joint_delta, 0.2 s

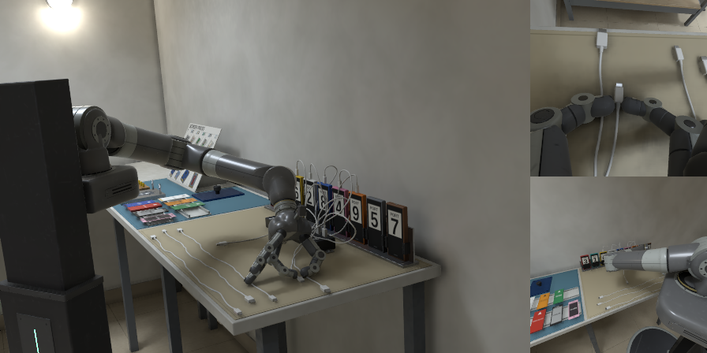R joints -6 107 -76 105 -88 -61 -31, 232 -496 9, -54 -41 -74, -71 70 13, 8, tips 0 -17 157, 30 124 158, 0 14 160, -30 123 159. Torso joints 868. Base. Camera -991 -1081 537, 86 47 -19, 46 -88 -7

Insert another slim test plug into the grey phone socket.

R501502502498498498501492t500504500i500501500m500495500r500503497
